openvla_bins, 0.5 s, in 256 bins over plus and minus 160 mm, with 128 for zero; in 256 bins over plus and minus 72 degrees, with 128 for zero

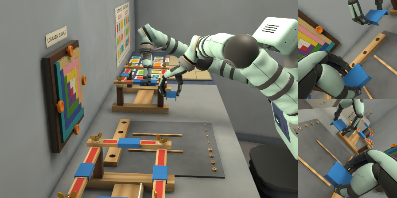R -2 -76 1414, 1 94 34, -10 33 -94, 32, tips 13 18 105, 18 62 105, 3 63 105. L 82 -22 1265, 0 94 34, 100 3 -9, 32, tips 12 -15 104, 18 -60 105, 3 -61 105. Base. Camera 625, 0 -94 -33

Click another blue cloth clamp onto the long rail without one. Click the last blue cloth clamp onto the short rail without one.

128 128 129 128 128 128 55 128 128 128 128 128 128 128 128 128 128 128 129 128 128 128 56 128 128 128 128 128 128 128 128 128 139 28 128
